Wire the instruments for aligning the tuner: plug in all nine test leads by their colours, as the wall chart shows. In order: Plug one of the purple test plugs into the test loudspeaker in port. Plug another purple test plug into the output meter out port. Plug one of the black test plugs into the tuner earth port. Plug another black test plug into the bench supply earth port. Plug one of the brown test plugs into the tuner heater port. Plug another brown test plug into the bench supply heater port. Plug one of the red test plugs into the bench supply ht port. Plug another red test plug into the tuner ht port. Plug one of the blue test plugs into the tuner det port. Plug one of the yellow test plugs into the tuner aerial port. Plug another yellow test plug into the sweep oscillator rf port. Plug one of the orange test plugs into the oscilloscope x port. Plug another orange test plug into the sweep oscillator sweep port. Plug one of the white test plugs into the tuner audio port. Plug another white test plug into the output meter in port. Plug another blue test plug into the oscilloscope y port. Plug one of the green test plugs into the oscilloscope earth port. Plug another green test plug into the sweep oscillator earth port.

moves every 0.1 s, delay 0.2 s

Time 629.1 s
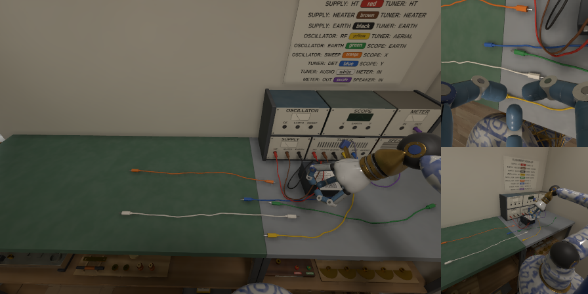C539 R569617340450582529573558463019t500483632i515509633m485509633e619585245 E501539

R468529474498481501500
R480541483499482500500e509520513
R489548492499483500500e510523516
R496549498499485500500
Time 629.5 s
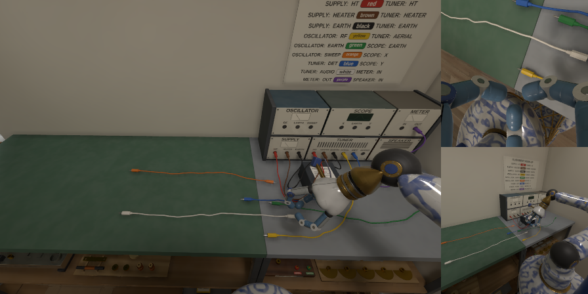C539 R553626326445583513581556482019t500483632i515509633m485509633e622592247 E501539

R499544500499487500500
R500535500500491499500
R500522500500495499500
R500509500
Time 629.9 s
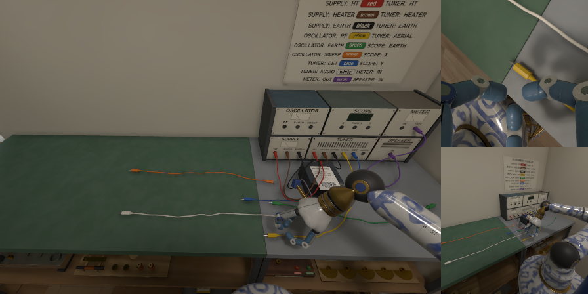C539 R551646325443582500582557499019t500483632i515509633m485509633e625602254 E501539

R500501500500499499500
R500499499
hold
R498503502500501500500
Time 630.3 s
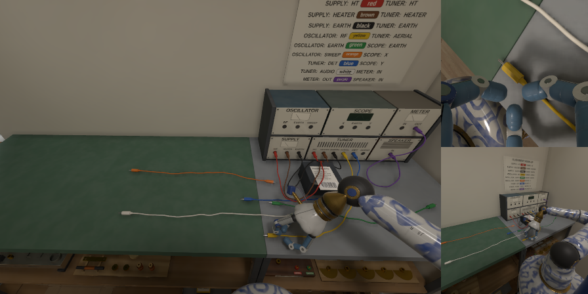C539 R551650325444583498583556502019t500483632i515509633m485509633e626603255 E501539

R492509506
R491512507500501500500
R494513505
R498510502
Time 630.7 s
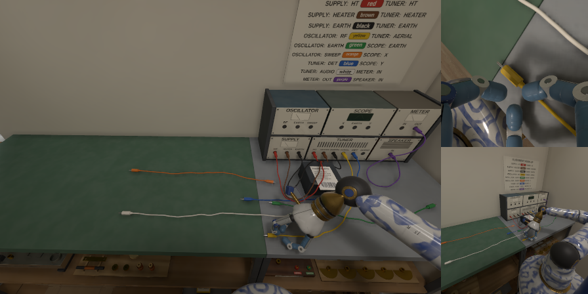C539 R549653326444583498583556501019t500483632i515509633m485509633e626603258 E501539

hold
Rt500505500i496499500m505499500
hold
Rt500502500i495499500
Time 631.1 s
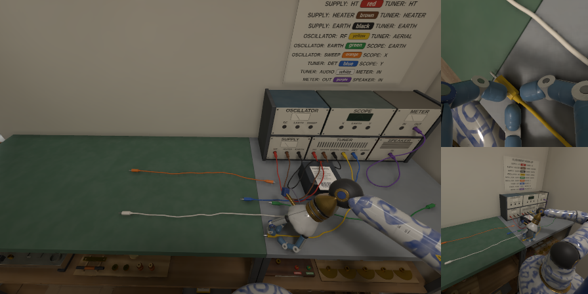C539 R549656327444583499583556501017t500483632i515507632m485507632e626604259 E501539

Rt500499500i495499500m505499500
Ri496498500m505498500
Ri496498500
Rt500501500i498501499m502501499
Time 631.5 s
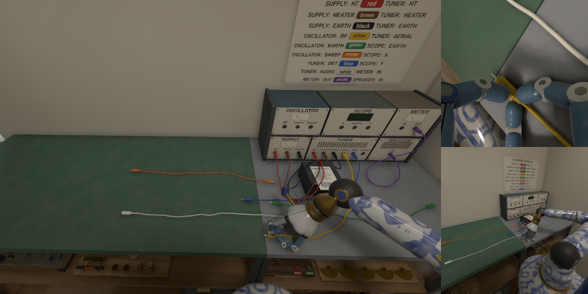C539 R548656327444583499583556501010t500484632i510505632m490505633e626604259 E501539

Rt500504499i496500497m504500497
Rt500504498i495500496m505500496
hold
Rm505499497
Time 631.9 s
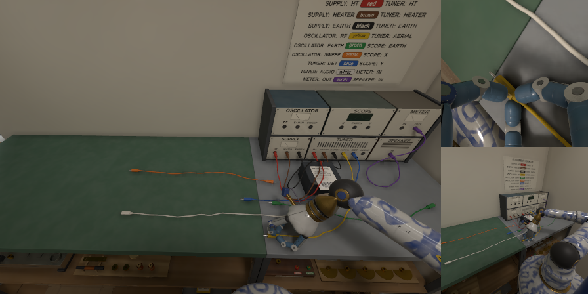C539 R548656327444583499583556501009t500485631i510504632m490504632e626604259 E501539

Rt500502500i496499498
hold
R499494500500501500500
R499479500500503500500
R501460500501507500500t500502499i495498497m505498497
R502446501501511501500t500502499i494498497m506498497
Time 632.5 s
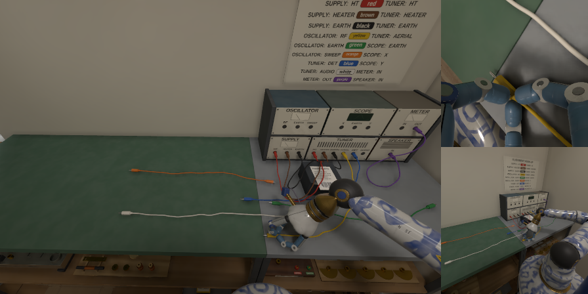C539 R548653327444583499583556500007t500486631i509504632m491504632e625602258 E501539

R502438502501514501500t500503499i493497496m507497496
R503435503500516502500t500503499i492497495m508497495
R504436506501519502500t500503499i491496495
R504437511501522502500t500504499i490496494m509496494
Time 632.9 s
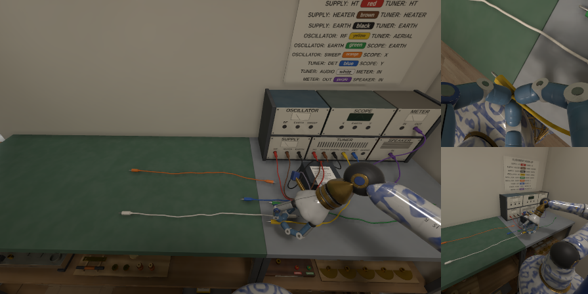C539 R549630328445583511582556486005t500488630i509504632m491504632e621589250 E501539

R502444518501524503500t500504498i489496493m510496493
R502456527502526503500t500504498i489495492m512495492e477464492
R502469535502527502500t500504498i488496491e479468499
R501478539502528502500i487495491m513495491e482473508
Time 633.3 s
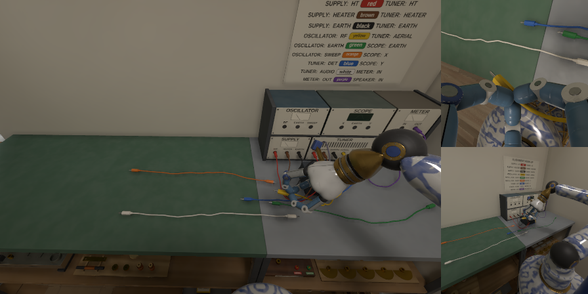C539 R551605335450581530571558461002t500491629i508502632m491503632e613574245 E501539

R502485544502528502500t500505498i486495490m514495490e478471510
R502490546503528502500i485494489m515494489e469465510
R503496548503528501500t500506497e469468515
R507501550503527501500t500507496i484494487m516493487e471473523
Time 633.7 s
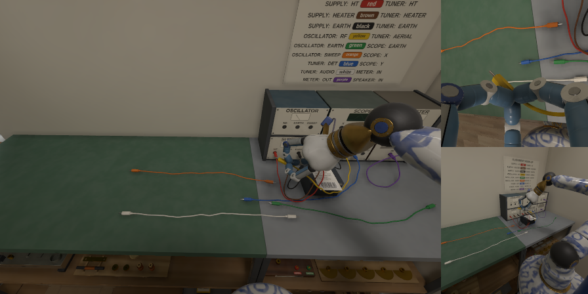C539 R552597353464580549549560437001t500492629i508502633m492502633e602561250 E501539

R510506550503524501500i483493486m517493486e469475525
R513510546503520501500t500508495i482493485e469478526
R515515542502517501500i482492485m518492485
R517518539502514500500t500509494i481492484m519491484
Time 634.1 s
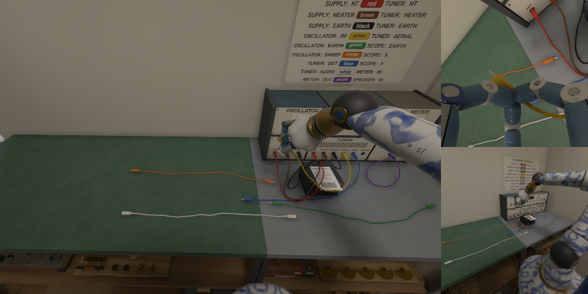C539 R556598375483578560522562425001t500492630i508502633m492502633e590550261 E501539

R517519537502512500500i480491483m520491483
R518520536502511500500
R516519533502510500500t500510493i479491481m521490481
R513515528502509500500t500511492i478490480m522490480
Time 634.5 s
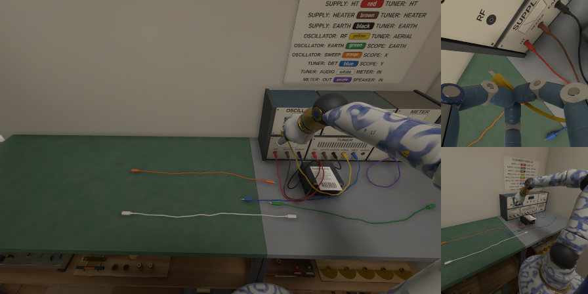C539 R564607391494578563506563423001t500492630i508502633m492502633e584549275 E501539

R509510519502506499500i478490479m522490479
R505505509501503499500t500512492i477490479m523489479
hold
Rt500512491
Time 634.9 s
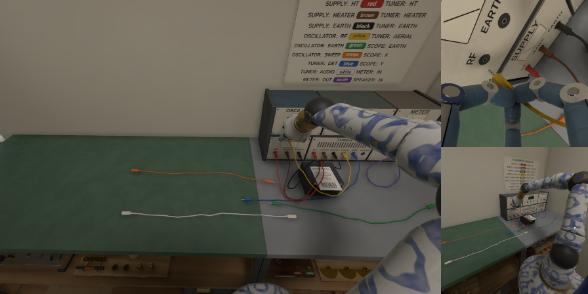C539 R569613402501577564499564423000t500492630i508502633m492502634e582550283 E501539

Ri477489478m523489478
R501499500500501500500
R501497502499502500500
R500496504499503500500
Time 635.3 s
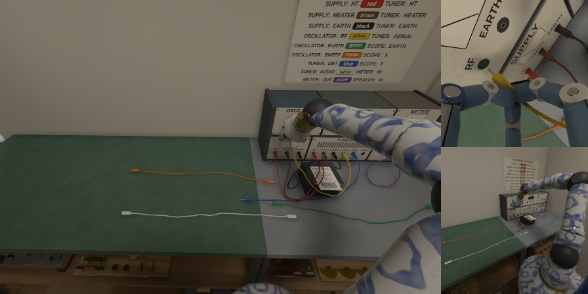C539 R569613402502577564498564423000t500492631i508502634m492502634e582550283 E501539

R500498504
R500499503
R501500504
R500500506
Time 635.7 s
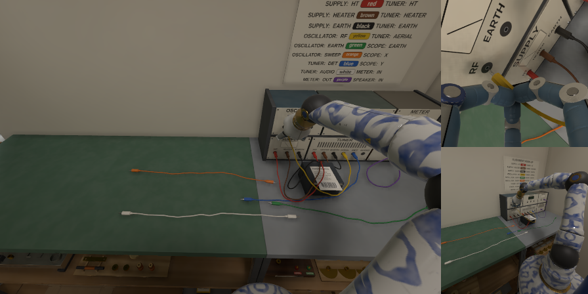C539 R569612403504577563496564423000t500492631i508502634m492502634e581550285 E501539

R500500507t500513490
R500499509i476489478
R500500512
R501500515m524487478
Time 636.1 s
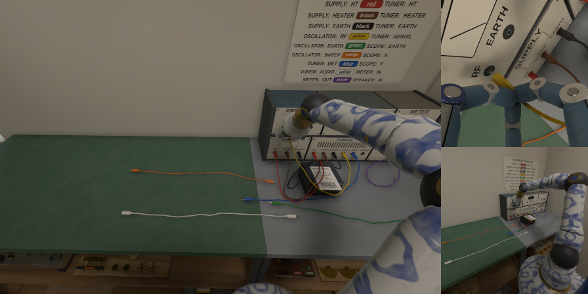C539 R569612405504577563496563423000t500493630i508503634m492503634e582551287 E501539

R501501517
R501502519t500510491
Rt500509492
hold
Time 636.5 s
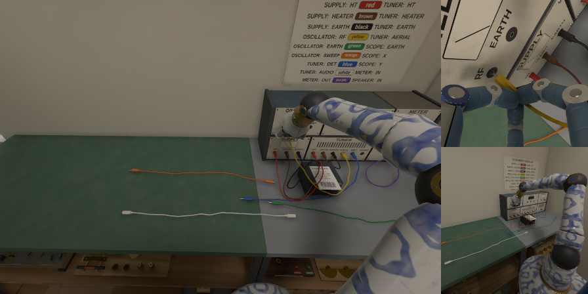C539 R569611407504578563496563422001t500497629i509507633m492507633e582552290 E501539

R500503513
R500503510
hold
R500503511
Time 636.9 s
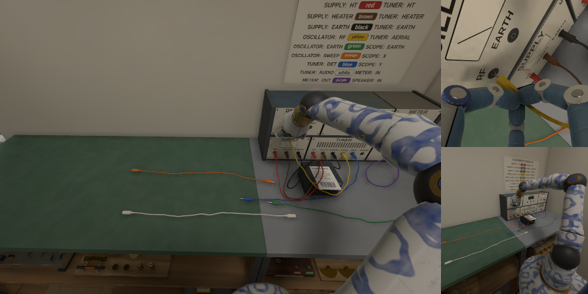C539 R569611407504577563496563423001t500498629i509507633m492507633e582552289 E501539

hold
hold
R500501502
R500500493500500500500
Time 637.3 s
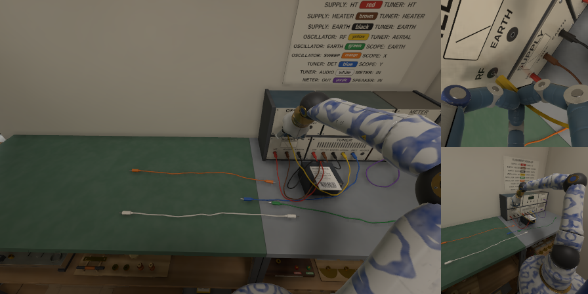C539 R569611407504577563496563423000t500497629i509507633m492507633e581552289 E501539

R500500491
R500500491t500512490i475487476m524487476
R500500495
hold
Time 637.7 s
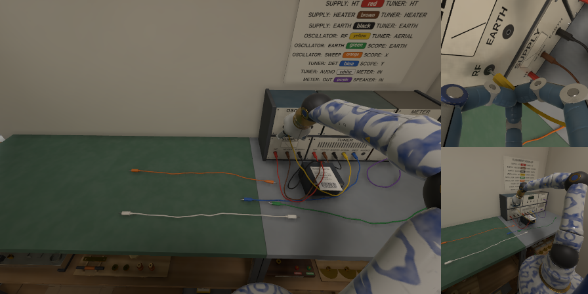C539 R569611403504577563496564423000t500494631i508503635m492503635e581550283 E501539

hold
hold
R500498501497499500500
R501498502494498500500
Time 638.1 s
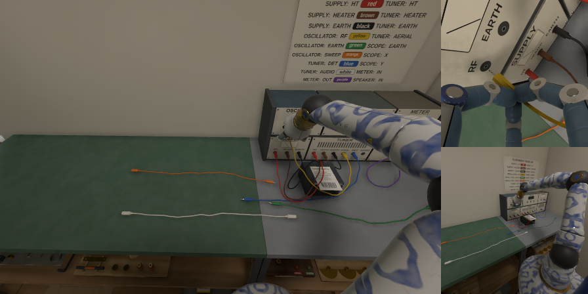C539 R569611402504577563496563423000t500494631i508503635m492503635e581549283 E501539

R501498503493497501500
R500499503494497501500
R500499503
R500500502
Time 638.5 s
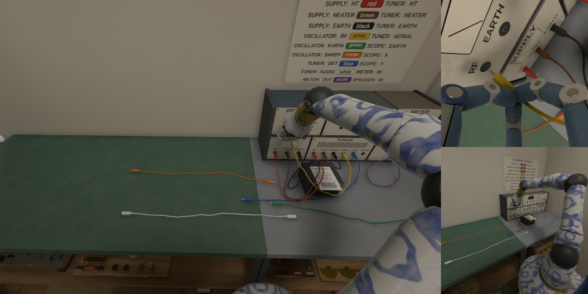C539 R569611403501583556498556417000t500494631i508503635m492503635e584553288 E501539

R500500503
R500500504
R501499504
R501499503
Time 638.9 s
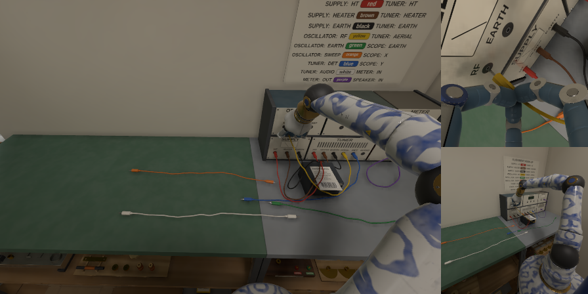C539 R569611404501583556498556417000t500494631i508503635m492503635e584554289 E501539

hold
R500500501
hold
hold
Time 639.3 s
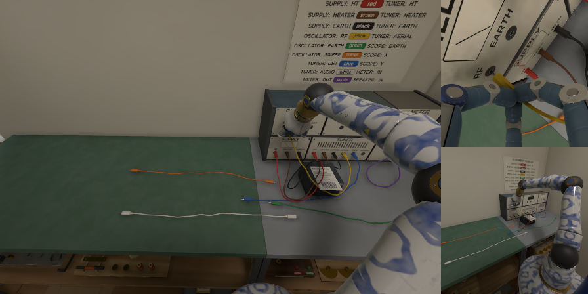C539 R569611405501583556499556417000t500494631i508503635m492503635e584554290 E501539

R500500503
R500500506
R500500508
R500500510
R500500511500500500500m525487476
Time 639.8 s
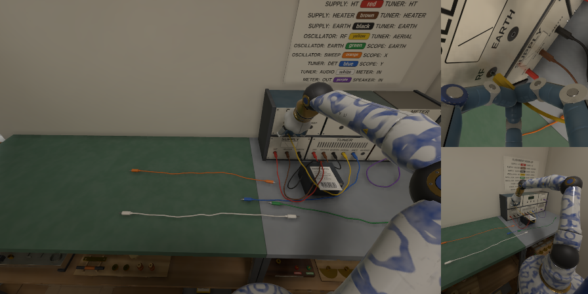C539 R569611406501583556499556417000t500494631i508503635m492503635e584555292 E501539

R501500512m525486476
R501501512
R500501510t500511490
R500502506
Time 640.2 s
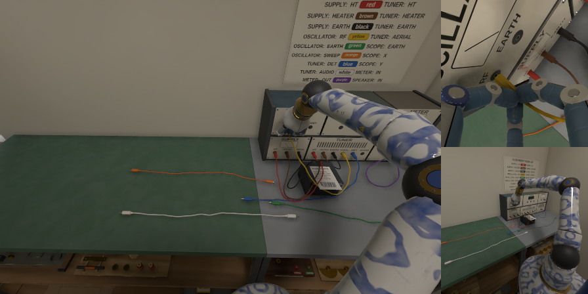C539 R569610408501584555499555416000t500496631i508505635m492506635e584556295 E501539

R500502503i474484475
R500502503
hold
hold
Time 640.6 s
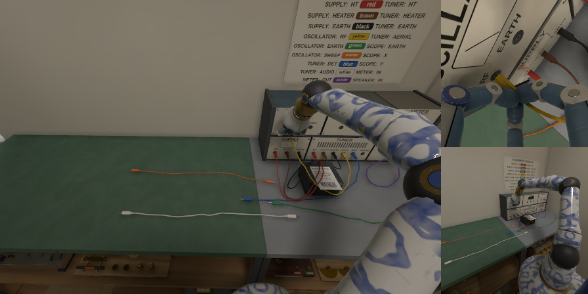C539 R569610407501583555499555417000t500496631i508505635m492505635e584556293 E501539

R500500502i476486477m524486477
R500499500t500506493i481489482m518489482
R500499499t500496498i495497492m505497492
R500499499t500489501i505504497m494503497
R500499499t500489502i507506498m493505498
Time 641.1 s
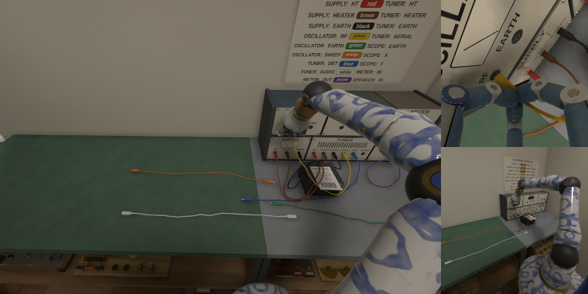C539 R569610407501583555499555417000t500494631i508504635m492504635e584555292 E501539

R500498497i508506499m493506499
Ri505503500m496503500
Ri501501500
Rm500500501
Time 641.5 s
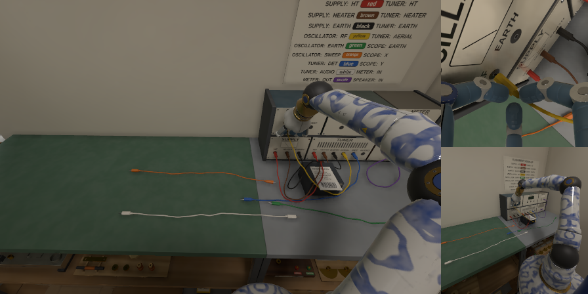C539 R569610406501583555499555417018t500483632i515509632m486509632e584555291 E501539

Ri499499501
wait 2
R500501500503500500500
R499502500508500500500
R499503500513501499500
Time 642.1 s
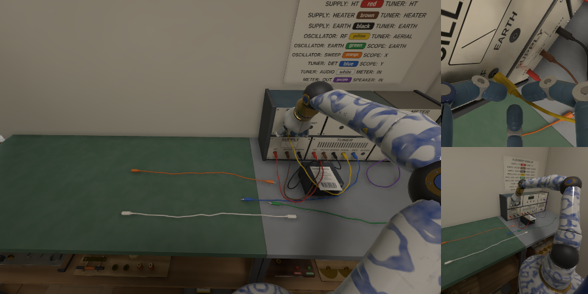C539 R569610406501583556499556417019t500483633i515508633m485509633e584555291 E501539

R499504501515501499500
R499504501516500500500
R500504501515500500500
R499503500512500500500
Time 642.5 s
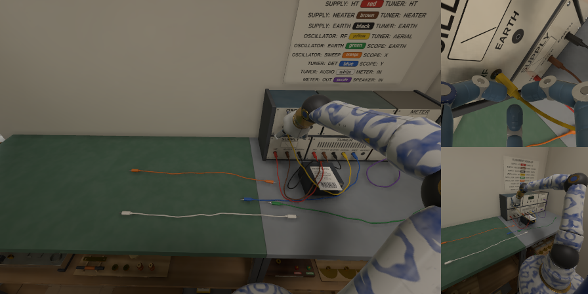C539 R569611407502571571499571429019t500483633i515508633m485509633e580549283 E501539

R499502500508500500500
R500500499505500500500
hold
hold
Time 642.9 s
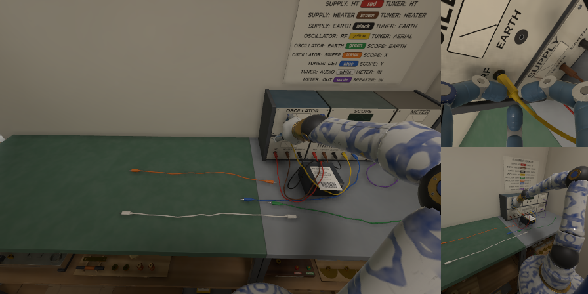C539 R569612407502559581498581441019t500483633i515508633m485509633e572545281 E501539

hold
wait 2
R500501500
hold
hold
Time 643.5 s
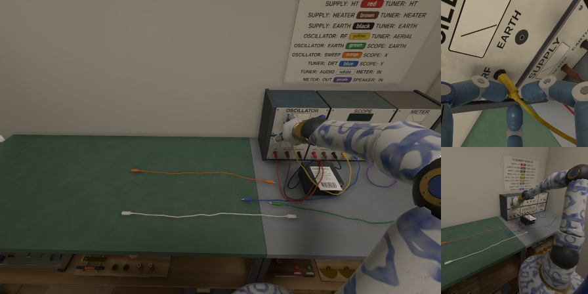C539 R569612407502558581498581442019t500483633i515508633m485509633e571545281 E501539

hold
Rt500505500i495498500m504497500
hold
Rt500505500i495497500m504497500
Rt500499500i495497500m505497500
R500500500i499499499m505498500
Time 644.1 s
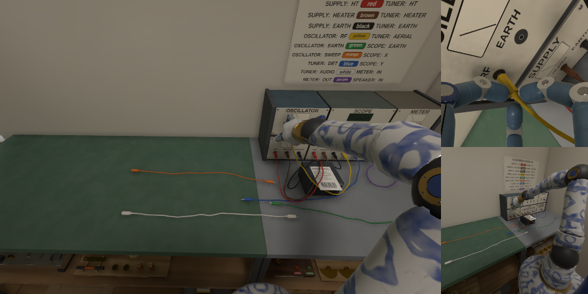C539 R569612407502558581498582442012t500486633i511507633m488507633e571545281 E501539

Rm505498500
R500499501t500503498i496497497m504498497
Rt500510494i487492491m510494491
R500499502t500515490i480489483m516490483
